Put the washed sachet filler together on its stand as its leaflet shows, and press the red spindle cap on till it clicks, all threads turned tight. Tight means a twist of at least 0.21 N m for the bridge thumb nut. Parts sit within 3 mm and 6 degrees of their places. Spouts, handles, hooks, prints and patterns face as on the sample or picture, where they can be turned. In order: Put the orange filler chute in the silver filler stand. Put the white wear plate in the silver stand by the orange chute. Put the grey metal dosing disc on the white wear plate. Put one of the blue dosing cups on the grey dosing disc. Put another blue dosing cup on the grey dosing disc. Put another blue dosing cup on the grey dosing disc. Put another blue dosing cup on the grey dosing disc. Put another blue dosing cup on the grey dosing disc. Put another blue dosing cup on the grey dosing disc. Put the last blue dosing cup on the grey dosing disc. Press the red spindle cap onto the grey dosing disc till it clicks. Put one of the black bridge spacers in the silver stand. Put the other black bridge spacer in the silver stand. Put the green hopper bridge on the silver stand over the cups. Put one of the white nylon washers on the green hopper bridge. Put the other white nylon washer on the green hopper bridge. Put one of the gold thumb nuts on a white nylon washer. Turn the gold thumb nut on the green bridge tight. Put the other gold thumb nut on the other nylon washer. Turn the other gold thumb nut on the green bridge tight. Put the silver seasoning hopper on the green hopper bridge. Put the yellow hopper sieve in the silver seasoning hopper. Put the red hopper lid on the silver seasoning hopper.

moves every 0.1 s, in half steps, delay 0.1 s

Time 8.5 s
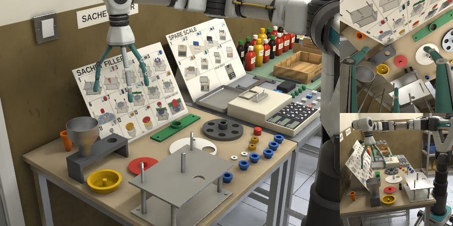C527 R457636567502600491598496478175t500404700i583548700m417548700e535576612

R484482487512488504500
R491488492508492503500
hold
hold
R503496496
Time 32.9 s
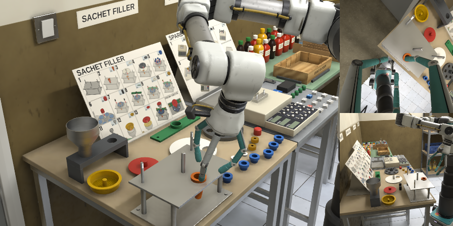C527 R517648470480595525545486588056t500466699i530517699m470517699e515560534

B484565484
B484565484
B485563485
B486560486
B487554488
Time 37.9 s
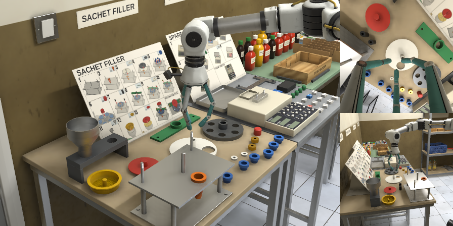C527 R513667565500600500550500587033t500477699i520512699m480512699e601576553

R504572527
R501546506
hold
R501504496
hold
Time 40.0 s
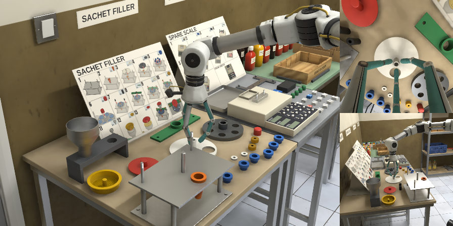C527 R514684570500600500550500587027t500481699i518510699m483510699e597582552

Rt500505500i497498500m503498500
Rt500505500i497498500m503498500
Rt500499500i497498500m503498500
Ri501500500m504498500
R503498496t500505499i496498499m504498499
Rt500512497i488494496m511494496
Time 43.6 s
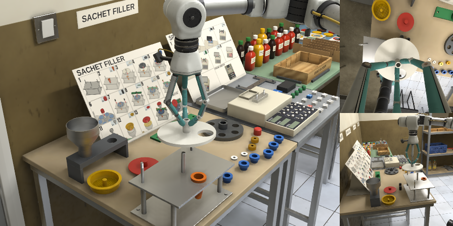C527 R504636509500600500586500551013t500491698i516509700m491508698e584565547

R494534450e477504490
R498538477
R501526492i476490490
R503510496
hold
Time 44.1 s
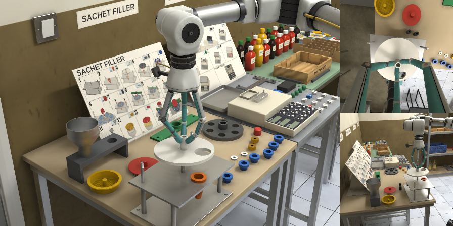C527 R502642498500600500590500543013t500491698i516509700m491508698e578565544

hold
hold
Rt501508498
hold
hold
R501498496504516501500t501508497i475491490m517495494
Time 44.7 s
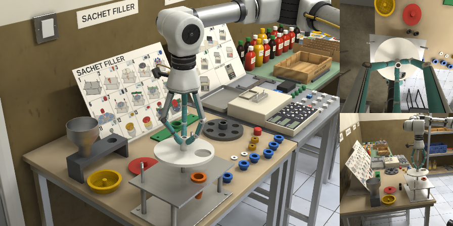C527 R503642498500600500590500543013t500491698i515509699m491508698e578565544

R499498494506532499500
R497496491508542499500
R495498491509544497500
R497500493508534499500t501507498i476489490m518496493
R499508496506522499500
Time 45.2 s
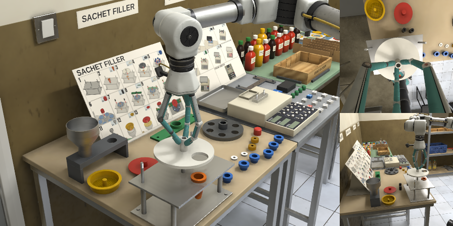C527 R502643498502600504598498521014t500491698i514511699m490508699e575565543

R501522496
R502536498
R502550498
R502554498
R503550496
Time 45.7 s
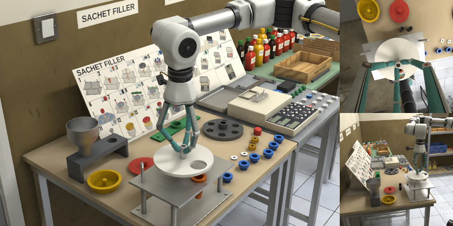C527 R502650498502600506599497514014t500491698i514511699m490508699e573566542

R503538496
R503528496
R502520498
R503514496
Rt501506498m517497495
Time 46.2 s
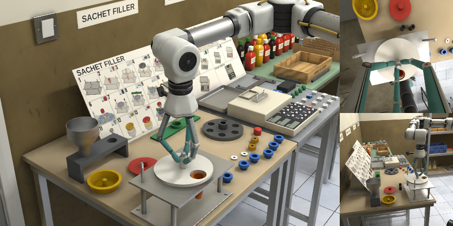C527 R502657498502600506599497514013t500491698i515510699m490507698e573570542

hold
hold
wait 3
R502496498
R502482498
R503470496t501507498i476488490m516497495
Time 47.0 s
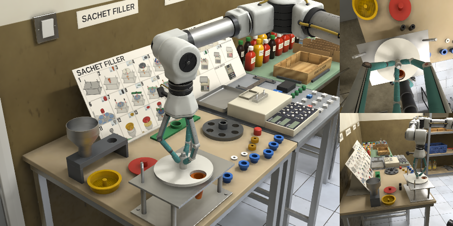C527 R502657498502600506599497514013t500491698i515510699m491507698e572570542

R503460496e510480504
R503454496
R503454496
R503454496
R502456498
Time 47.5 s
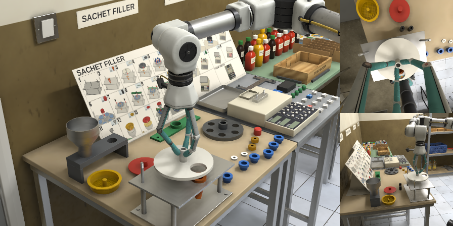C527 R502650498502600506599497514014t500491698i515510699m490508698e573567542

R502456498
R502458498
R503470496
hold
hold
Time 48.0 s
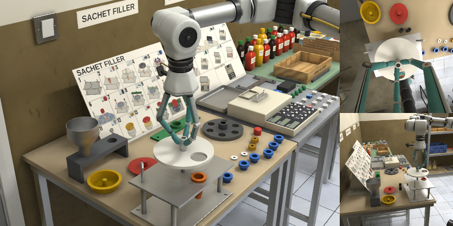C527 R502642498502600506599497514014t500491698i515510699m490508698e574564542

hold
hold
hold
hold
R502502498497494504500
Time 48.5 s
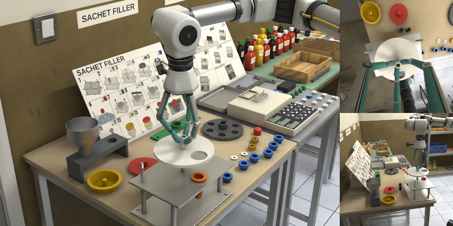C527 R502641498502600506599497514014t500491698i515510699m490508698e574564542

R502506498497488506500
R504514499497488506500
R502520498
R503532496
R501544496
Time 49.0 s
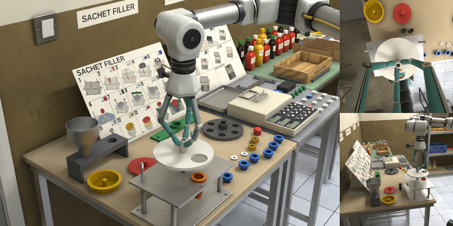C527 R502644498499600504598500520014t500491698i515510699m490508698e576565543

R503550496
R502550498
R502542498
R500530498
R501522496
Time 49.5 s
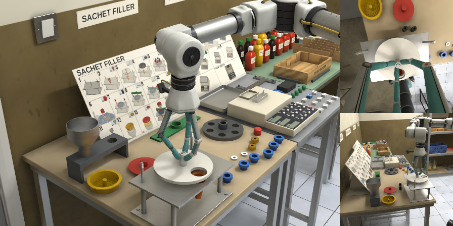C527 R502655498499600504598500520014t500491698i515510699m490508698e575569543

R501516496
R503510496
hold
hold
Rt501505498i482491493m513497496
Rt500502499i494497498m504499499
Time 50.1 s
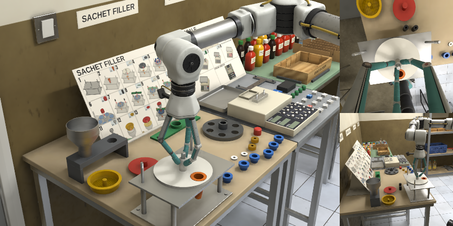C527 R502658498499600504598500520015t500490698i516510699m489507699e575571543

Rt500499500i501500500m499500500
Rt500499500i501501500m499501500
Rt500498500i501501500m499502500
Rt500498500i501501500m498502500
Rt500493500i504503500m495503500
Rt500492500i504502500m495502500
Rt500493501i503500500m496501501
Ri500498500m497500501
Ri498498500
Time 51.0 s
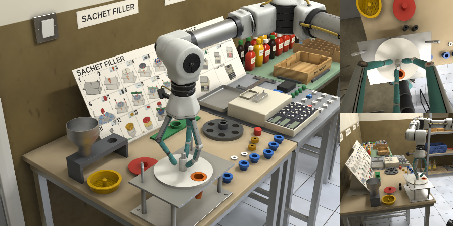C527 R502658498499600504598500520031t500480699i521513699m483511699e575571543

Rt500499500
R500492498
R502476498
R502454500t500497500i502501500m497501500e510478504
R508438512t500493500i506504500m493504500
R513434529t500493500
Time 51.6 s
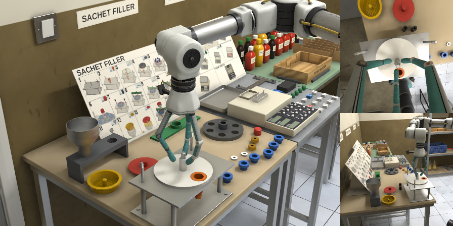C527 R502654498499600504598500520034t500476699i520512699m480512700e575570543

R526452561t500496500i504502500
R537472593498500500500
R548488615
R552496626
R550500626
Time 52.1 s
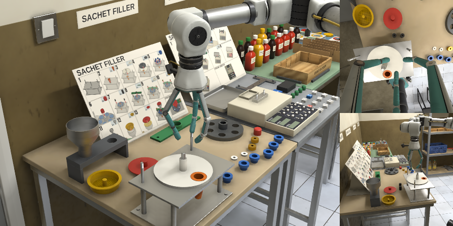C527 R508646515499600503598500520046t500471700i525515699m474515700e587568549

R548504624
R549514620500500498500
R549526620
R551536620498500500500
R549540622
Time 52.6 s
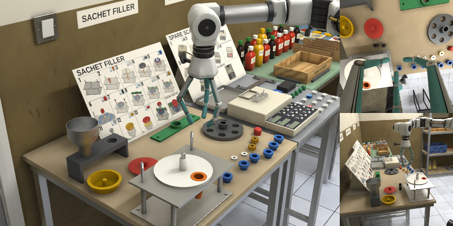C527 R518650541500600503598500520046t500471700i525515699m474515700e605571553

R549540622
R549540622500500500500
R549540620
R549540620500500500500
R549542620
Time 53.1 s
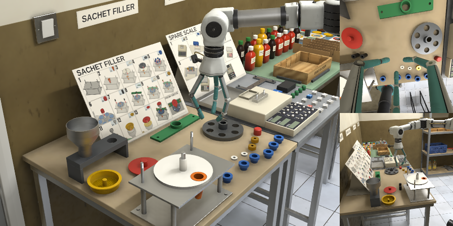C527 R528659568500600501598500520046t500471700i525515699m474515700e616575555

R549542622500500500500e506504501
R549542620
R547540619500500500500
R543546607
R537552591
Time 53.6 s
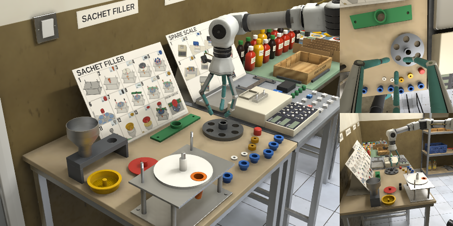C527 R539669594500600500598500520046t500471700i525515699m474515700e617576555

R527560559
R515560531
R507542507
R504520499
hold
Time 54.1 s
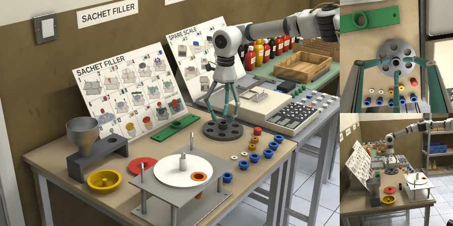C527 R543680605500600500598500520046t500471700i525515699m474515700e613580554

hold
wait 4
R501496494
hold
hold
hold
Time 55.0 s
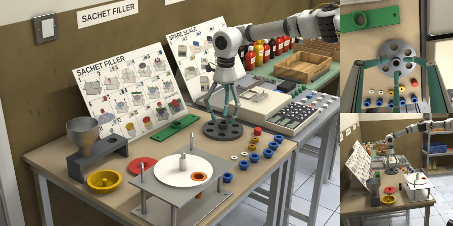C527 R543681605500600500598500520046t500471700i525515699m474515700e613580554

R503506492
R506520491t500503500i498499500m503498500
R506530491t500505500i496498500m505497500
R505532495t500505500i496498500
R503522496t500505500i496498500m505497500
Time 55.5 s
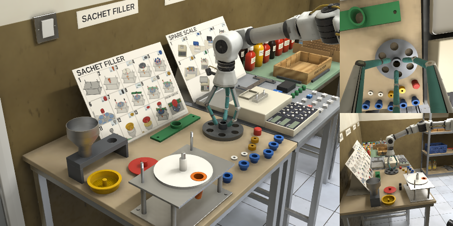C527 R543685604500600500598500520038t500475700i523513699m478513700e613581554

Rt500505500i496498500m505497500
Rt500505500i496498500m505497500
Rt500501500i496498500m505497500
Rt500505498i494496498m506496497
Rt500513496i485491495m516491494
Rt500521493i476486490m525486489
Rt500521493i475485490m526486489
R503482496
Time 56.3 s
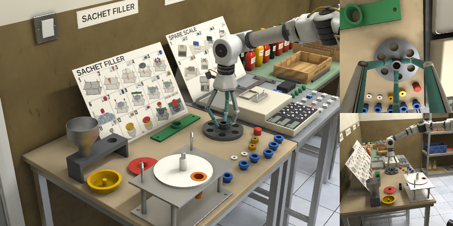C527 R543687604500600500598500520026t500481699i518511699m484509699e612582554

R503458496i476485490
R501426492
R498396486i475485489m525485489
R492388464
R480398438
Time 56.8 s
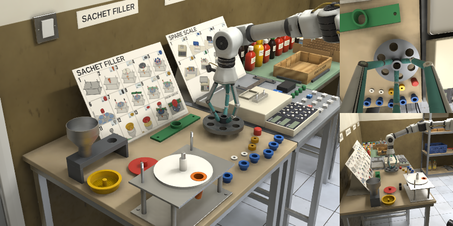C527 R543678604500600500598500520026t500481699i518510699m484510699e615580555

R468416410
R462428390
R459434382
R457436379
R457436379
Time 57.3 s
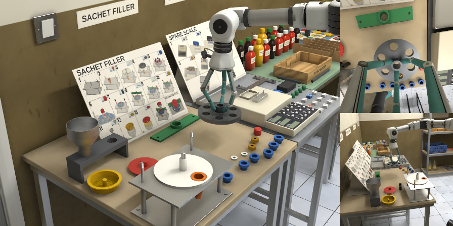C527 R536661586500600501598500520026t500481699i518510699m484510699e620576555

R457436381
R457436381
R459438380
R458440377
R456446377
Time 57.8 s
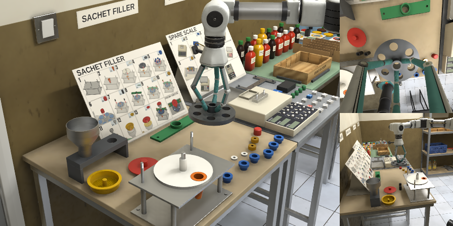C527 R527649561500600501598500520026t500481699i518510699m484510699e616574555

R454454375
R454464373t500519493i474486489m525484489
R455470371
R455476369
R455480369
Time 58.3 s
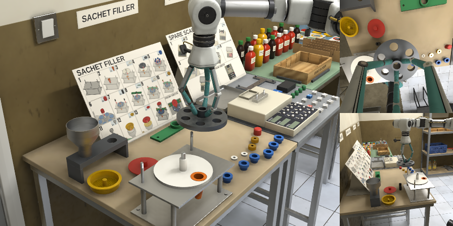C527 R517641535500600501598500520026t500481698i518511699m484510699e603573553

R455482369
R456484373
R458484377
R464500397
R474524425
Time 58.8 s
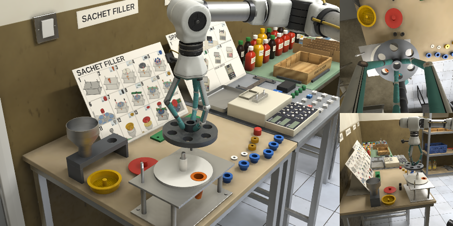C527 R507638508500600501598500520026t500481698i518511699m484510699e585572548

R485544455
R495552479
R501542492
R503522496
Rt500518495i475484489
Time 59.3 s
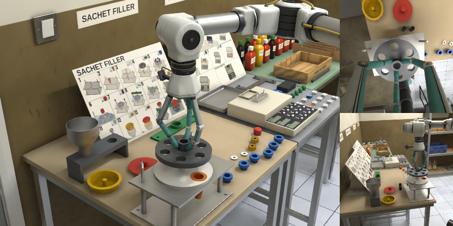C527 R503647498500600500598500520026t500481698i518511699m484509699e578575545

hold
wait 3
R502494498
hold
hold
hold
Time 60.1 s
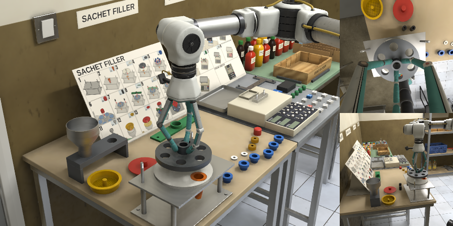C527 R503648499500600500598500520026t500481699i518510699m484509699e578576545

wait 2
R502498498500504500500
R502504498500506500500
R502510498500506500500
R503514496
R503524496
R503532496
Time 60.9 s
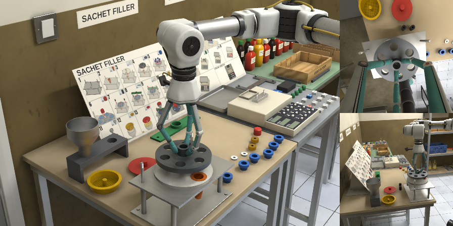C527 R503650499500600500599500517026t500481699i518510699m484509699e578577545

R503532496
R503526496
R503518496
R503514496
hold
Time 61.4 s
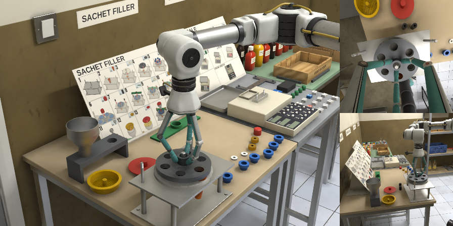C527 R503658499500600500599500517026t500481699i518510699m484509699e578580545

R501502496
hold
Rt500519494i474486489m525485489
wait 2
R502498498t500509497i487493495m513492495
R502496498t500499500i500499500m500499500
Ri501500500m499500500
Rt500499500i501501500m499501500
Rt500499500i501501500m499501500
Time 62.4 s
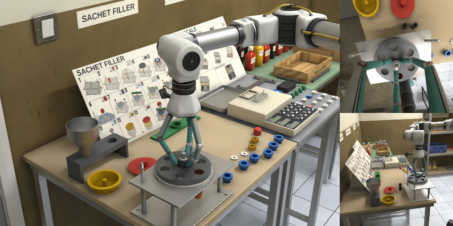C527 R503659499500600500599500517031t500479699i520511699m482510700e578580545

Rt500498500i502501500m498501500
Rt500494500i504503500m494503500
Ri503502500m495503500
Ri502501500
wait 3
R503486496
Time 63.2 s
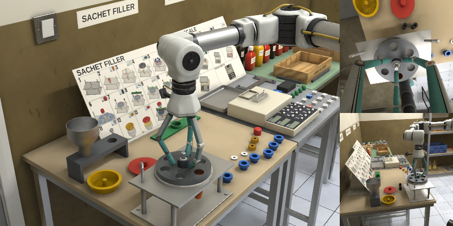C527 R503659499500600500599500517042t500472699i524514699m476514700e578580545

R503468496
R504446499t500498500i502501500m498501500
R511432506
R524440516
R541462531
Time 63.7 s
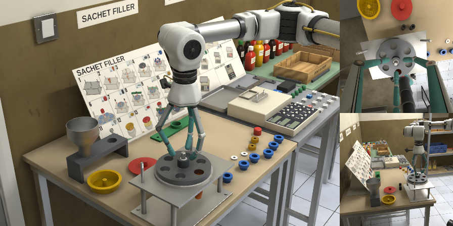C527 R504650499500600500599500517046t500470699i525515699m475515700e579578545

R559492548
R576518565
R587536573
R593544576
R591550576
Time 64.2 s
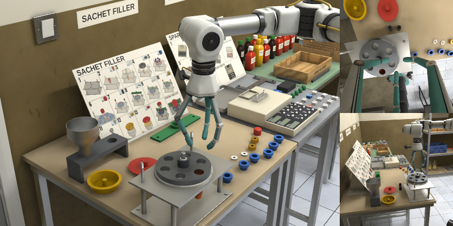C527 R517651511500600500599500517046t500470699i526515699m474515700e594577551

R591552576
R589556574
R589558574
R587560571
R587560571
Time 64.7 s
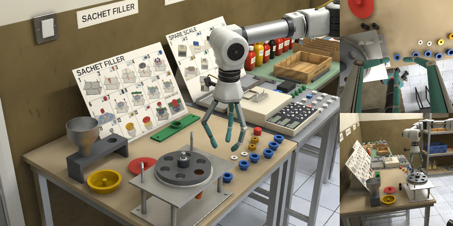C527 R536663528500600500599500517046t500470699i526515699m474515700e617578555

R582564568
R573570561
R555572546
R534570526
R515554509
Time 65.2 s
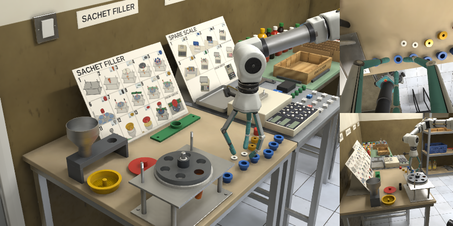C527 R551678541500600500599500517046t500470699i526515699m474515700e634576554

R504532501
hold
R501500496
hold
hold
hold
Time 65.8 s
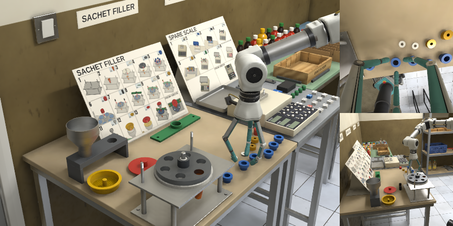C527 R553684542500600500599500517046t500470699i526515699m474515700e633577554

hold
hold
R498496498
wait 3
R503498496
hold
R503502496
R503510496
